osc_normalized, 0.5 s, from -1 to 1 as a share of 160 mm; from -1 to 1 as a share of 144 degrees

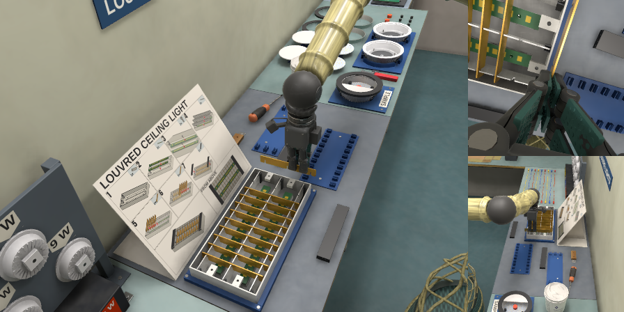R 666 -12 100, 0 0 -100, -12 -99 0, 1. Camera 515 742 812, 31 -69 -66, -94 -34 -8

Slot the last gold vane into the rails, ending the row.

[0.111, 0.282, -0.088, 0.000, 0.000, 0.000, 1.00]
